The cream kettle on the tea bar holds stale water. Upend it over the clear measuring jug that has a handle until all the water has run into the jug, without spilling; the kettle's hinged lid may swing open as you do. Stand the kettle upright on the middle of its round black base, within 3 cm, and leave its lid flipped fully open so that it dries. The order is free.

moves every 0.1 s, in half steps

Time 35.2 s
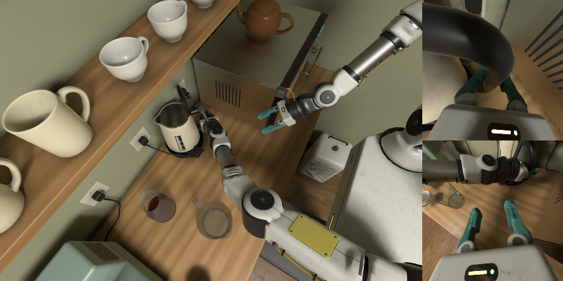C563 R531646339418557490489500599041e627561359 L481681376472544585595503530013e522624266

hold
hold
hold
L501498497500500500536
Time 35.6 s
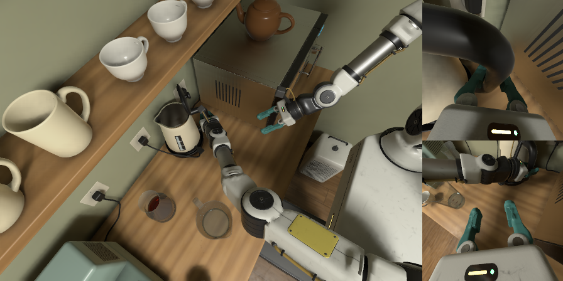C563 R531646339418557490489500599041e627561359 L481681376472544585595502530013e521623266

hold
L502498495
L502498495
hold
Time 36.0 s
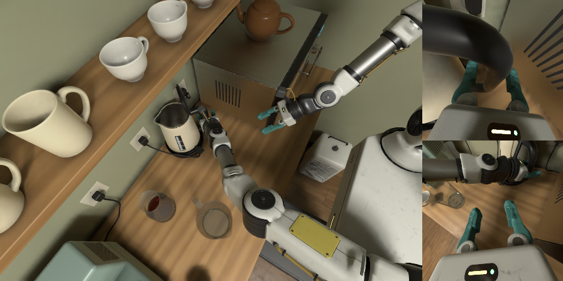C563 R532646339418557490489500599041e627561359 L481681376472545585595502530049e522623266

hold
hold
L503500492502500499500
L507502484503500497500
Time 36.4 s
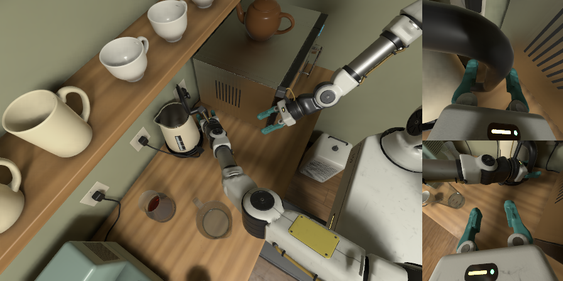C563 R532646339418557490489500599041e627561359 L481682376472544585595502530049e521624266

L510492472
L515478462501500497500
L520466453
L525462449
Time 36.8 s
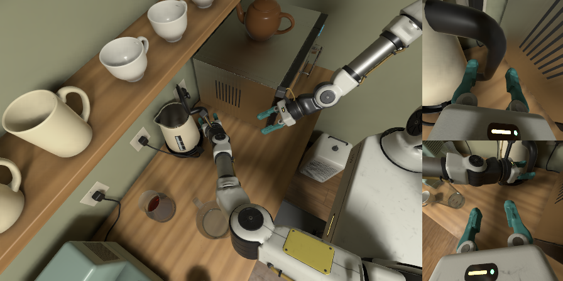C563 R531646339418557490488500599041e627561359 L485677368473544585595500531049e514620256

L526458448
L530454451
L532450452
L535448453
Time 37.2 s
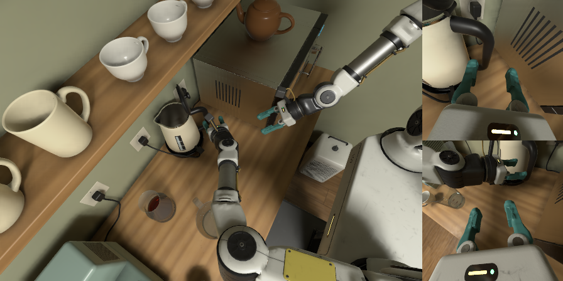C563 R531646339418557490488500599041e627561359 L491668358473544585595500531049e508611245

L534448456
L532452463
L524464475
L516476485
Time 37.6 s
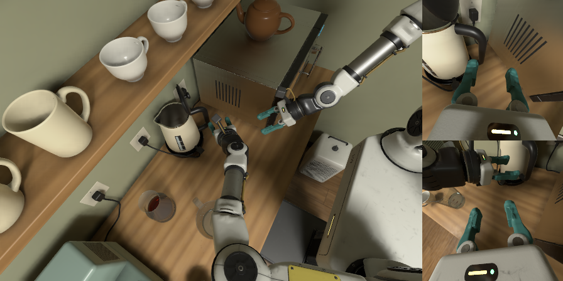C563 R531646338418557490489500599041e627561359 L497659351473544585595500530049e506602237

L508486493
hold
hold
hold
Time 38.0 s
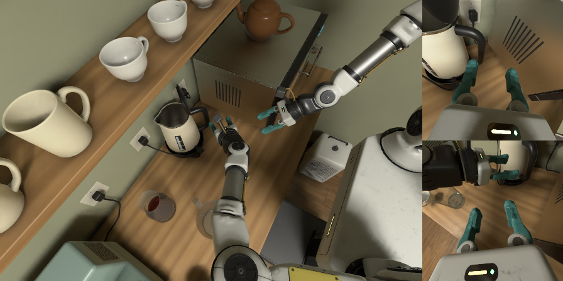C563 R531646339418557490489500599041e627561359 L497658351473544585595500530049e505601236

hold
hold
L502498499
hold
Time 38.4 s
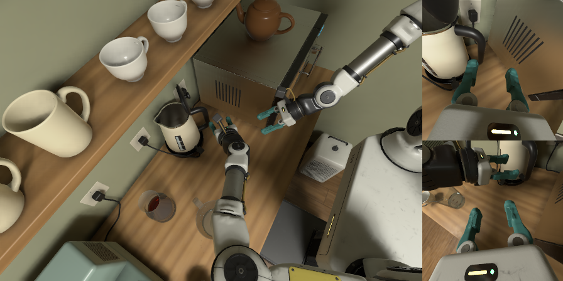C563 R531646339418557490489500599041e627561359 L497658351473544586595500530049e505601236

hold
hold
hold
hold
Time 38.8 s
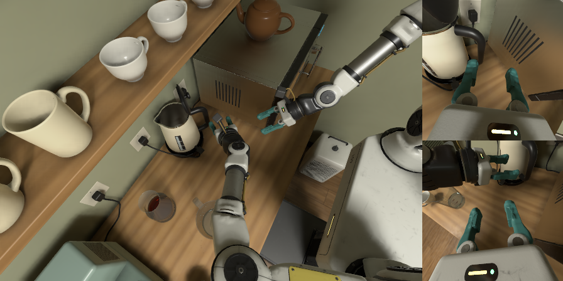C563 R531646339418557490489500599041e627561359 L497658351473544586595500530049e505601236

hold
hold
hold
hold
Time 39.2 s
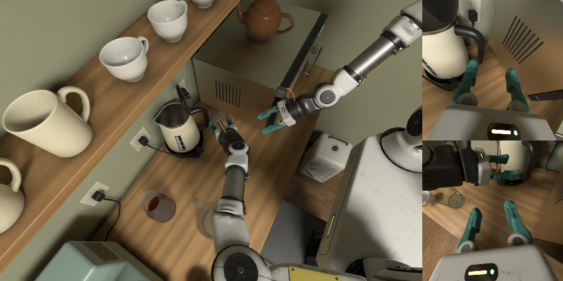C563 R531646339418557490489500599041e627561359 L497658351473544586595500530049e505601236

hold
hold
hold
hold
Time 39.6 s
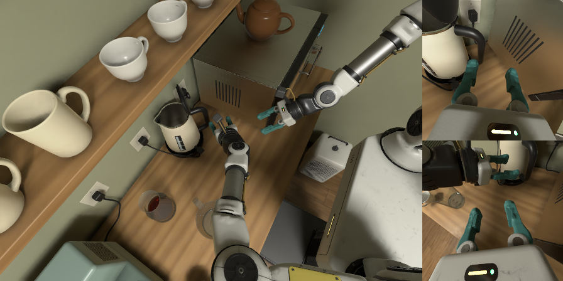C563 R531646339418557490489500599041e627561359 L497658351473544586595500530049e505601236

hold
hold
hold
hold
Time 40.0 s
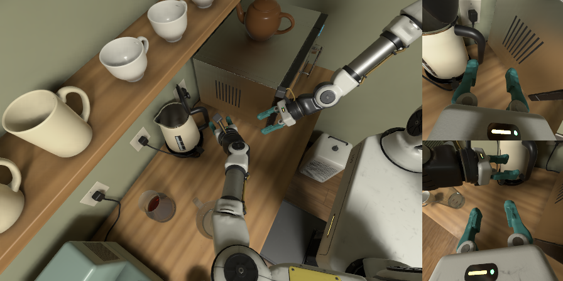C563 R531646339418557490489500599041e627561359 L497658351473544586595500530049e505601236

done
